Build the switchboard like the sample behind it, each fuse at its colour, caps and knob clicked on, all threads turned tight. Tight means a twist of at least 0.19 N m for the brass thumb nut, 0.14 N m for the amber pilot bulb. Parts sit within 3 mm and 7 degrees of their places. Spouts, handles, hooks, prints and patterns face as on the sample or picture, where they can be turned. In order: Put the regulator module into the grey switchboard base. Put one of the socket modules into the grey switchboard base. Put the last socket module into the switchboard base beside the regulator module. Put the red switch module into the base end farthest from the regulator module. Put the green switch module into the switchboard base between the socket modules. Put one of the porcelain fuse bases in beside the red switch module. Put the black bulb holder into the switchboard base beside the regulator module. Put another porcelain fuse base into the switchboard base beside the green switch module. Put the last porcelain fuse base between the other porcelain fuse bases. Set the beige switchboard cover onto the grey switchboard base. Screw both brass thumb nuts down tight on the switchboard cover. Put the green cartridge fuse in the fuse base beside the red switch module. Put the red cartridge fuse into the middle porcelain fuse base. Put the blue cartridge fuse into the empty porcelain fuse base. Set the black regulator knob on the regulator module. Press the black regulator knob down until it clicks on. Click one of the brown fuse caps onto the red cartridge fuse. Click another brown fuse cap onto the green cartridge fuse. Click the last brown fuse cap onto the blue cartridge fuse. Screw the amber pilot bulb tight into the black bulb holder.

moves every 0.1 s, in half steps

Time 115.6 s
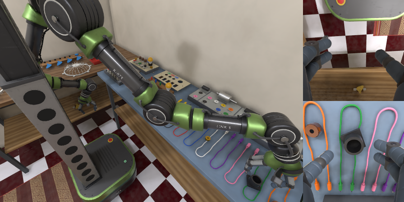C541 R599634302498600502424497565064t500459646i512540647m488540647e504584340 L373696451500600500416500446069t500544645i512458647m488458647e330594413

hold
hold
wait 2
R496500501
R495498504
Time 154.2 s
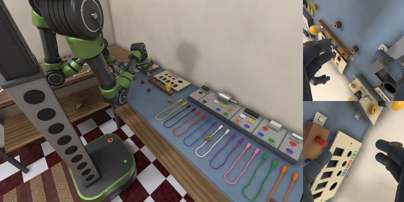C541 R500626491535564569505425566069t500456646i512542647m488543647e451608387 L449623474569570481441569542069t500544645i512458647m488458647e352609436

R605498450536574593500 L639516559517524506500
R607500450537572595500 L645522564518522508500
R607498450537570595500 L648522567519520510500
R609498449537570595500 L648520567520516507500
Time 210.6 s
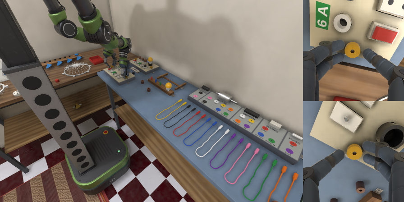C541 R448639489500600503511497599028t500477645i512523646m488522646e433545426 L410639534502600503442504419029t500524645i512478647m488478647e365553482

R500498496499352498500 L500500494498352501500
R500500496499350498500 L500500496498352501500
R500500496499350498500 L503498497497352499500
R501500497499350498500 L501498497499350498500
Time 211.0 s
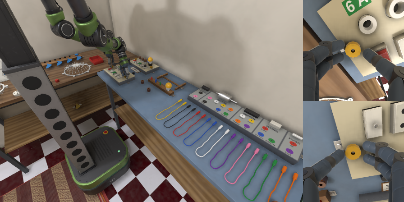C541 R448639489498600503436496577029t500477645i512523646m488523646e428548420 L410639534499600503517503402029t500524645i512478647m488478647e361554480

R501498497499352498500 L500498496499350498500
R501498497499352498500 L500500496500350500500
R501498497502352499500 L500500496500352500500
R501502497503352501500 L501502497501352502500
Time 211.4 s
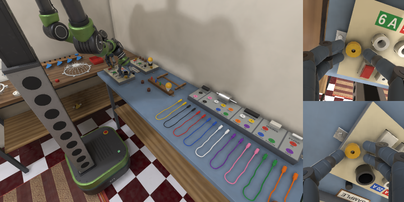C541 R448638489496600500400496508029t500477645i512523646m488523646e426552408 L410638534497600502583504444029t500524645i512478647m488478647e355554470

R501506497501352502500 L499504498503352501500
R499508498501360502500 L500508500503360501500
R500510500501374502500 L500510500503376501500
R500508500502406499500 L503508501502406499500
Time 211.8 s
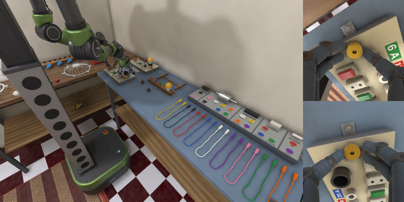C541 R448639489496600496423494437029t500477645i512523646m488523646e426554398 L410639535495600498598506517029t500524645i512478647m488478647e349554462

R501506502504442499500 L502504499502442499500
L502502499
hold
hold
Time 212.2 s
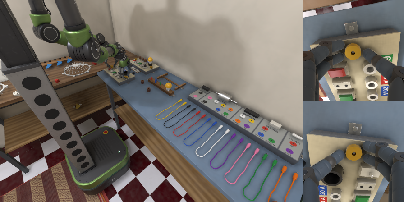C541 R448640490497600496441495419029t500477645i512523646m488523646e426554395 L411640535495600498591505541029t500524645i512478647m488478647e348554461

R499500496
hold
Rt500504500i500496500m500496500 Lt500495500i500505500m500505500
hold
Rt500504500i500496500 Lt500498500i500502500m500502500
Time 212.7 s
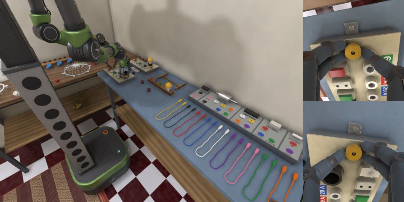C541 R448640490497600496441495419024t500479645i512520646m488520646e426554395 L411640535495600498591505541022t500520646i512481647m488481647e348554461

Rt500501500i500501500m500501500 Lt500493498i500506498m500506498
Rt500507498i500496499m500497499 Lt500487495i500510496m500511496
Rt500515493i500489496m500490496 Lt500485494i500512496m500512496
Rt500523488i500482493m500483493 Lt500487495i500510497m500509497
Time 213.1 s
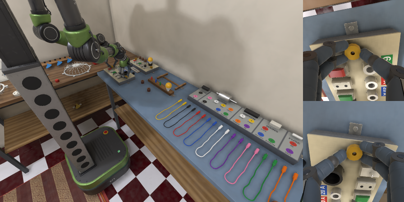C541 R448640490497600496441495419018t500482645i512517646m488517645e426554395 L411640535495600498591505541015t500517644i512484646m488485646e348554461

Rt500521490i500485494m500486495 Lt500490497i500507498m500506498
R496500495500516500500t500521490i500485494m500486495 L497500497500516500500t500493498i500505499m500504499
R496500495500542500500t500521490i500484494m500484495 L496500495500544500500
R496500495500578500500m500484494 L496502495499578498500t500494498
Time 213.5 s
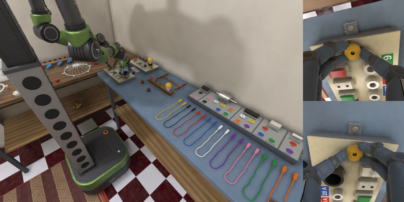C541 R448640490497600496436495424014t500484644i512515645m488515645e426554396 L411640535495600498594506535016t500518645i512484646m488485646e348554461

R495500493500610500500i500486494m500486494 L498502494501610497500t500493498
R497500493499632498500m500487495 L498502494500632496500m500503499
R495500493500644496500t500520491i500488495m500488495 L498500494500644496500
R495500493500648496500 L496500495499648496500
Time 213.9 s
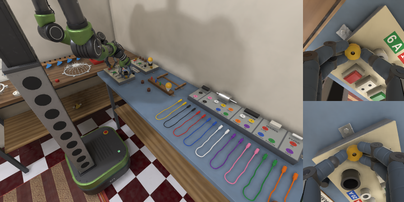C541 R449640489495600499403495476014t500483644i512514645m488515645e426553403 L411640535495600502596505473016t500518645i512484646m488485646e352554466

R495500493499650496500t500519492i500489496 L496500495497648497500t500494498i500504499m500502499
R495500493499650496500 L496500495495648498500t500495498i500503499
R495500493497650497500m500489496 L496500495496648500500
R493498494497650499500 L496500495496648500500
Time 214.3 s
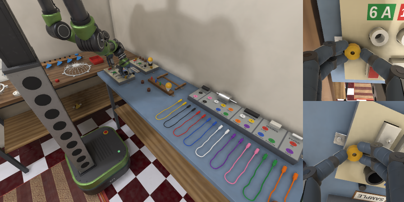C541 R448640489497600503415496552014t500483644i512514645m488515645e427549416 L411640534499600504548504412016t500518645i512483646m488485646e358554476

R493498494496650500500 L496500495498648501500t500494498i500505498m500503499
R493498494496650501500 L496500495498648501500t500492498i500507498m500504499
R493498494496650501500 L496500495498648501500t500492497i500508497m500505498
R493498494498650501500 L495500498498648501500t500492497m500506498
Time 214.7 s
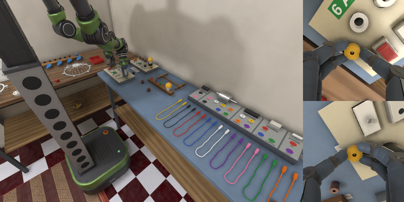C541 R448640489500600504478496597014t500483644i512514645m488516645e431545425 L410640534501600504470504405015t500517645i512483646m488485646e363553482

R493498494498650501500 L495500498499648503500
R494498496499650503500t500517492i500490496m500488495 L497500497499648503500t500493498i500507498m500505499
R494498496499650503500 L497500497501648502500
R495498498499650503500t500516493 L497500497501648502500
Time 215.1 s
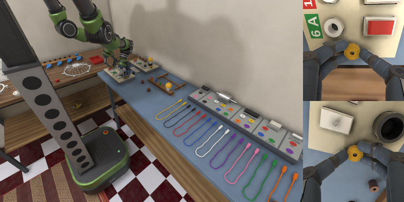C541 R448640489502600503555496583014t500484643i512515645m488516645e435545425 L410640535503600502411503454015t500517645i512483646m488485646e365553481

R495500498499650503500 L497500499501648502500t500494498
R496500500499648503500t500517492i500488495m500486494 L497500499501650502500t500495498i500506498m500505499
R497500499501648502500 L497500499501650502500t500496499m500504499
R497500499501648502500 L499500498501650502500i500505499m500503499
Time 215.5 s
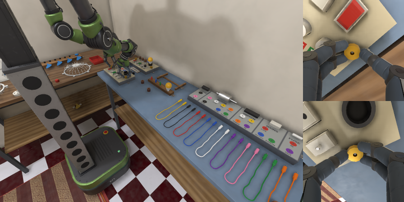C541 R447640489503600500598497518014t500484643i512515645m488516645e435549416 L410640535503600499405503532016t500517645i512483646m488485646e360554475

R497500497501648502500 L499502496501650502500t500497499i500504499
R497500497501650502500t500518492i500487495m500485494 L499502496502650499500m500502499
R497500497500650500500 L499502496499650498500t500497499i500502499
R499500496500646500500 L499502496499646498500t500498499m500501500
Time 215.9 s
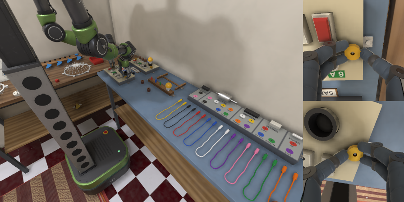C541 R448640490503600498581496442014t500484643i512515645m488516645e431552403 L410640535501600496457504590016t500518645i512484646m488485646e352554468

R499500496499640498500 L499502496499640498500t500497499
R499500496499630498500 L499502496499630496500t500494498i500503499m500503499
R497500497499618498500 L499502498499618496500t500493498i500503499m500504498
R497500497500598500500 L501502497499600496500t500492497i500503499m500505498
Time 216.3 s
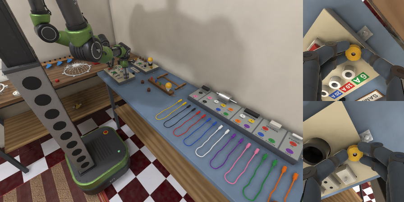C541 R448640490501600495522495403014t500484643i512515645m488516645e427554395 L410640535497600495528506596016t500519645i512486645m488484646e346554462

R497498497500566500500 L501502497500566496500t500491497i500503499m500505498
Lt500491497i500504499m500506498
Lt500490497i500505499m500507498
L499500496499504498500i500506498
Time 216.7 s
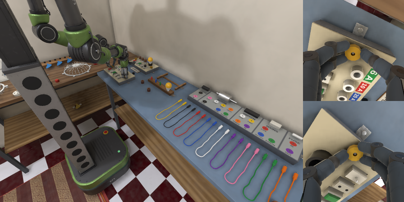C541 R448640490499600495494495400014t500484643i512515645m488516645e427554394 L410640535497600496554505584015t500518645i512486645m488485646e346554461

Lt500489496m500508497
R494500496499500498500t500517493m500486495 Lt500490497i500505498m500507498
Lt500491497i500504499
Lt500492497m500506498
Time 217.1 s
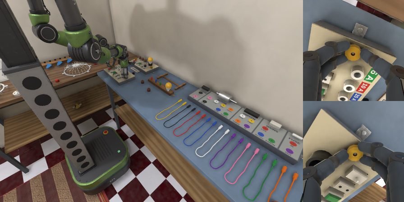C541 R448640490499600496493496400014t500484643i512515645m488516645e427554394 L410640535496600496555505583015t500518645i512486645m488485646e346554461

Lt500492498i500503499m500505498
Rt500511496i500492497m500491497 Lt500495499i500502499m500503499
Rt500503499i500498499m500498499 Lt500499500i500501500m500501500
Rt500499500i500501500m500501500 Lt500501500i500499500m500499500
Rt500498500i500502500m500502500 Lt500502500i500497500m500498500
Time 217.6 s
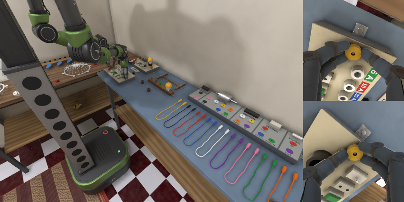C541 R448640490499600496493496400017t500483644i512517645m488517645e427554394 L410640535497600496555505584017t500519645i512486646m488484646e346554461

Rt500498500i500502500m500502500 Lt500503500i500496500m500496500
Lt500503500i500496500m500496500
hold
Lt500502500
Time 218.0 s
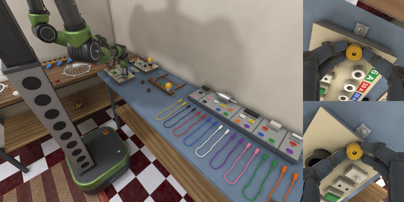C541 R448640490499600495493495400021t500481644i512519646m488519645e427554394 L410640535497600496554505584024t500522645i512482646m488480646e346554461

R499500496499490498500 L500500500500492500500
R499496496499464498500m500499500 L499496498500466500500t500502500
R499492496500434500500i500499499 L497492499500434500500
R497490497500404500500 L497490499502404499500i500499500m500499500
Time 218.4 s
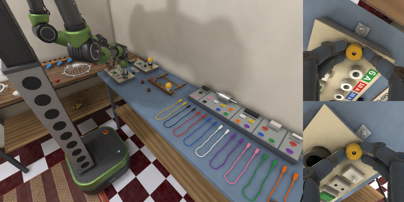C541 R448640490501600495507494400021t500480644i512519645m488519645e427554394 L410640535498600494543506590026t500524645i512481646m488480646e346554461

R497490497503382501500t500501499 L498490501504382499500t500499500i500498500m500498500
R495494498505366502500 L498494501506366500500t500499500i500497500
R497496499506358504500i500500501 L498496501506358500500
R497498499504354505500 L497500499505352502500i500498501
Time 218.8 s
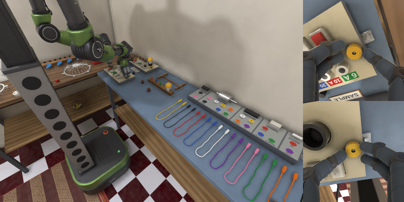C541 R447639489503600496567495426020t500481643i512518645m488518645e429553399 L410639535501600495478505597028t500523645i512479646m488478646e349554465

R497498499503352503500 L497500499503352503500
R497498499501350504500t500498501i500502500m500502500 L497500499501352504500
R497498497501350502500i500503501m500502501 L497500497501352502500t500501500
R496498495499350503500t500497502m500502501 L497498497501350502500
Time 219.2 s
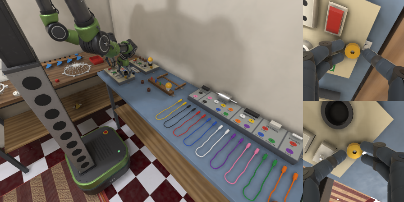C541 R448639489503600500600497496022t500480644i512519646m488519645e434550411 L410639535503600499415503553028t500523645i512477647m488478647e357554473

R497498493498352501500i500502501m500502501 L496498495499350503500
R497498493498352501500t500498501i500502500m500502501 L498498494498352501500
R498498494498352501500 L498500494498352501500
R498498494498352501500t500499500 L498500494498352501500
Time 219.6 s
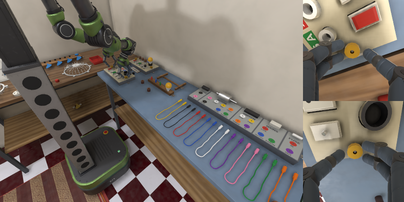C541 R448639489502600503572496569027t500477645i512522646m488522647e435546422 L410639534504600501403504475029t500524645i512477647m488478647e364554479

R498498494498352501500m500501500 L499500496498352501500
R498498494498352501500 L499498496498352501500
R500498494499352498500 L499500496498352501500
R500498496499352498500 L500500494498352501500
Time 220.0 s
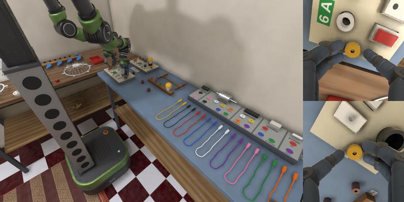C541 R448639489499600503501497600028t500477645i512522646m488522647e432545426 L410639534502600503450504413029t500524645i512477647m488478647e364553482

R500500496499352498500 L500500494498352501500
R500500496499350498500 L500498496497352499500
R501500497499350498500 L501498497499352498500
R503500497499350498500 L500500496499352498500
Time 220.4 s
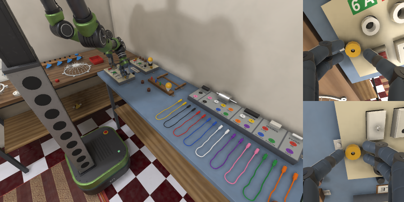C541 R448639489497600502429496570028t500477645i512522646m488522647e428548419 L410639534499600503527503404029t500524645i512477647m488478647e360554479

R501498497499352498500 L500500496499352498500
R500498496502352499500 L501500497500350500500
R500500496502352499500 L501500497500350500500
R501504497501352502500 L501502497501352502500
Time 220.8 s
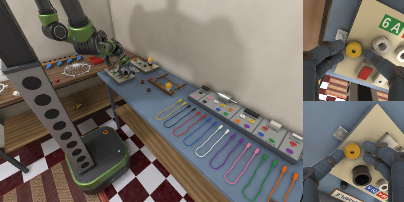C541 R448639489496600500400496498028t500477645i512522646m488522647e426552406 L411639535497600501588504453029t500524645i512477647m488478647e354554469

R502506499501354502500 L499506498501354502500
R500508500501368502500 L500508500501368502500
R500510500503388501500 L500510500502388499500
R500508500504424499500 L502508499502424499500
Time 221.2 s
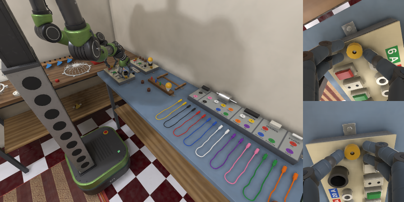C541 R448640489496600496427494432028t500477645i512522646m488522647e426554397 L410640535495600498597506524029t500524645i512477647m488478647e349554462

R500504500 L502504499
hold
hold
hold
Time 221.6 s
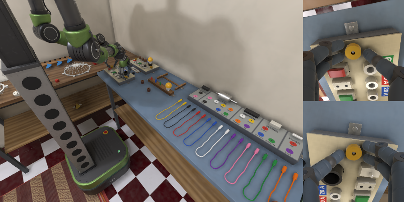C541 R448640490497600496441495419028t500477645i512522646m488522647e426554395 L411640535496600497591505541029t500524645i512477647m488478647e348554461

hold
Rt500504500i500496500m500495500 Lt500497501i500505500m500504500
Lt500496500m500505500
Rt500505500i500496500m500495500 Lt500496500i500505500
Rt500502500i500499500m500498500 Lt500499500i500501500m500501500
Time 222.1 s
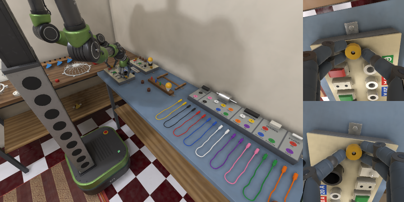C541 R448640490497600496441495419021t500480646i512519646m488518647e426554395 L411640535496600498591505541022t500521645i512482647m488482647e348554461

Rt500510496i500494498m500493497 Lt500492498i500506498m500505498
Rt500517492i500488495m500488494 Lt500483493i500513495m500513495
Rt500517492i500488495m500488495 Lt500475488i500520491m500519492
Rt500519491i500487495m500487495 Lt500478489i500518492m500515494
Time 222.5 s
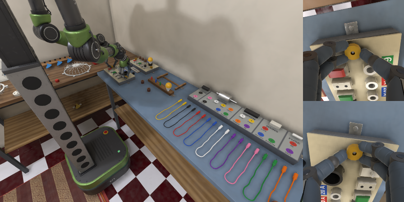C541 R448640490497600496441495420016t500483644i512516645m488515645e426554395 L411640535496600497591505541015t500517644i512484646m488486645e348554461

Rt500521490i500484494m500485494 Lt500480491i500517493m500514495
Rt500522489i500483493m500484493
R498500494500504500500t500523489i500482493m500483493 L497500497502504499500
R498500494500526500500 L497500497502528499500i500517494m500513495
R498500494498556501500 L496500495500558500500t500481492
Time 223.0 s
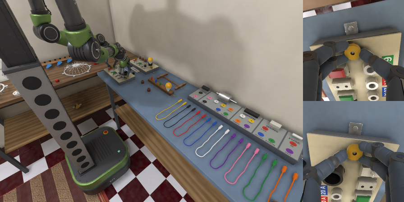C541 R448640490497600496439495421015t500483644i512516645m488514645e426554396 L411640535496600498592505538014t500517644i512484646m488486645e348554461

R497500493500592500500 L496500495500592500500
R497500493500620500500 L496500495499618498500t500482492i500515494m500512495
R497500493501636497500t500522490i500485494m500486494 L498500494500634496500t500483493i500513495m500510496
R497500493500644496500 L496500495498642494500t500484493
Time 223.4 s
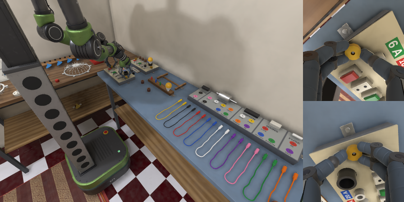C541 R448640490494600499407494465014t500483644i512514645m488514645e426553401 L411640535495600501599505485014t500517644i512485646m488487645e351554465

R497500493498646494500t500521491i500487495m500486495 L496500495498646494500t500485494m500509497
R495500493498646494500 L496500495497646497500i500512495
R495500493497646497500 L496500495497644499500
R495500493497646499500t500520491i500488495m500487495 L496500495497644499500
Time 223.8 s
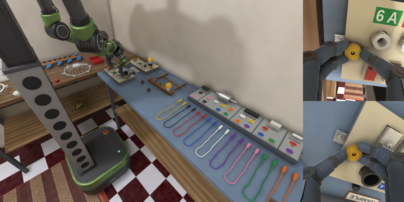C541 R448640489497600502408496540014t500483644i512514645m488514645e426550414 L411640534498600503560504420014t500517644i512485646m488486645e357554475

R495500493497646499500t500519491 L496500495498644501500
R493498492497646499500t500519492i500489496m500488495 L496500495498644501500
R493498492496646501500t500518492 L496500495498644501500
R493498492496644501500 L496500495496644501500
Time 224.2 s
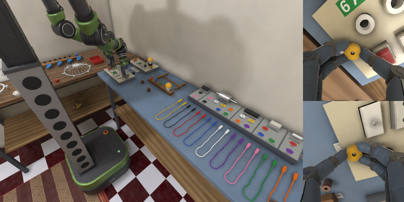C541 R448640489499600504463496593014t500483644i512514645m488515645e430546424 L410640534501600504486504401014t500517644i512484646m488486645e363553482

R493498494497644503500 L496500495498644501500
R493498494499646503500 L497500497499644503500
R492498495499646503500 L495500498499644503500t500487495
R492498497499646503500 L497500497499644503500
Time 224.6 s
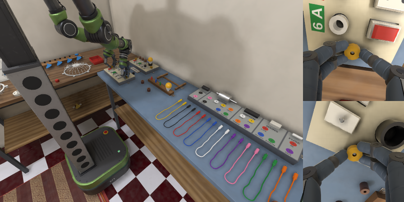C541 R448640489502600503538496592014t500484644i512514645m488515645e434544426 L410640535503600502421504439014t500517644i512484646m488486645e365553482

R492498497499646503500t500519492i500488495m500485494 L497500497501644502500i500512496
R495500498499646503500 L497500497501644502500
R495500498499646503500 L497500497500644500500
R496500500501646502500 L497500497501644502500
